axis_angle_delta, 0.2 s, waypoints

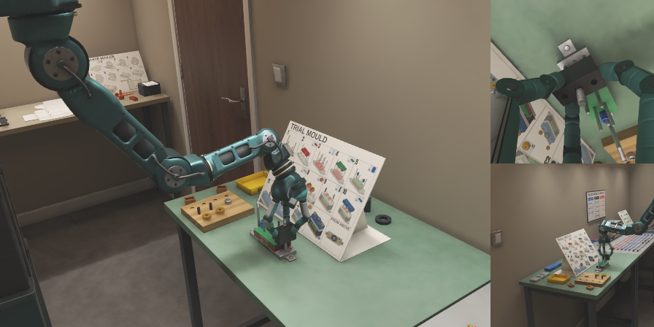R 560 -44 90, -5 2 -100, -54 84 4, 37, tips 0 -18 151, 36 21 152, -19 11 151. Base. Camera -3 -961 746, 40 83 -39, 88 -46 -7

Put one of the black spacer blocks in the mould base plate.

position: 0.1 0.0 -1.8; rotation: -0.19 -0.98 0.01 0.1; gripper: 2.3; thumb: -0.2 2.0 -1.1; index: -1.3 -0.7 -0.3; middle: 2.1 -2.3 -1.7
base: -0.1 0.0 0.0
